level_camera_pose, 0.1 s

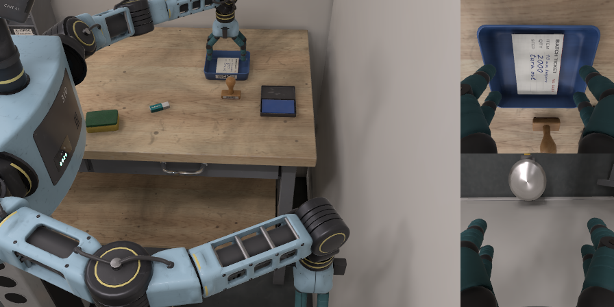R 124 856 451, 0 100 0, 7 0 100, 112, tips 19 -66 131, 19 66 131, -19 66 131, -19 -66 131. L -33 972 1386, 0 100 1, 100 0 -6, 95, tips 19 56 131, 19 -55 132, -19 -55 131, -19 56 131. Camera 1858, -2 72 69, 100 2 0
R531714363500600500507500600112t500500500i500500500m500500500r500500500 L492743597500600501600500494095t500500500i500500500m500500500r500500500

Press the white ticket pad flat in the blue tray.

L489731593500600500600500494112t500510500i500489500m500489500r500510500
